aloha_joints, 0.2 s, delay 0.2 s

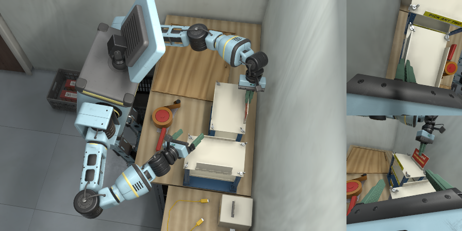R joints 108 86 -87 133 -45 25 -76, 405 -198 341, 43 87 -25, 81 -25 53, 110. L joints 120 2 -87 34 -69 92 -51, 624 26 332, 2 -34 -94, -100 -7 0, 2. Torso joints 484. Base. Camera 507 -849 1778, -12 45 -89, 98 22 -2
[2.093, 0.037, -1.522, 0.598, -1.199, 1.598, -0.884, 0.02, 1.878, 1.501, -1.513, 2.319, -0.787, 0.432, -1.322, 1.00, 0.484, 0.000, 0.000, 0.000]

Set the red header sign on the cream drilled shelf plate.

[2.087, 0.041, -1.523, 0.609, -1.201, 1.591, -0.880, 0.00, 1.879, 1.501, -1.513, 2.319, -0.788, 0.432, -1.321, 1.00, 0.484, 0.000, 0.000, 0.000]
